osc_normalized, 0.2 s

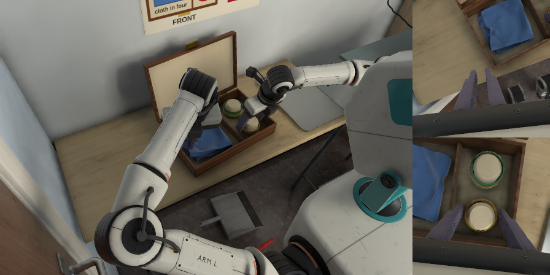R 534 -41 859, 31 3 -95, 10 -99 0, 77. L 453 240 993, 25 2 -97, -25 -96 -8, 19. Base. Camera -22 452 1652, 55 -32 -77, -48 -88 2

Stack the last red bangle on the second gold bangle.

[0.003, -0.003, 0.115, 0.000, 0.000, 0.000, -0.31, 0.000, 0.000, 0.000, 0.000, 0.000, 0.000, 0.71, 0.000, 0.000, 0.000]
